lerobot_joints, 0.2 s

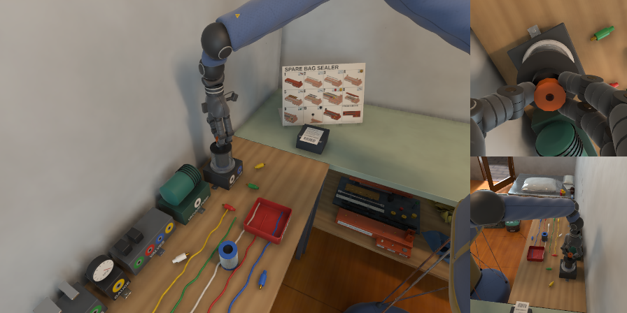R joints 118 10 -129 81 -61 32 4, 886 -26 200, -1 0 -100, -91 42 1, 21, tips 0 -24 176, 15 19 178, -15 20 178. Torso joints 680. Camera 399 528 725, 46 -61 -64, -82 -57 -5
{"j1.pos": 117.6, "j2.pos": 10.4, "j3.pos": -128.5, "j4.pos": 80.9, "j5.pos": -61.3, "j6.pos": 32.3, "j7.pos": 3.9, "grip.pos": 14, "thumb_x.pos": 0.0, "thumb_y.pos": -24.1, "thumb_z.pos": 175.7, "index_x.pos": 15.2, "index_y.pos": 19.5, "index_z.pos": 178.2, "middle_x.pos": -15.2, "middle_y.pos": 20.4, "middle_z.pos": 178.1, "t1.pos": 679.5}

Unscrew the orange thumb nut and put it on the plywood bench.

{"j1.pos": 119.7, "j2.pos": 8.7, "j3.pos": -133.0, "j4.pos": 81.7, "j5.pos": -56.4, "j6.pos": 34.2, "j7.pos": -20.6, "grip.pos": 4, "thumb_x.pos": 0.0, "thumb_y.pos": -11.3, "thumb_z.pos": 171.0, "index_x.pos": 15.2, "index_y.pos": 5.5, "index_z.pos": 172.9, "middle_x.pos": -15.2, "middle_y.pos": 8.0, "middle_z.pos": 173.9, "t1.pos": 679.4}
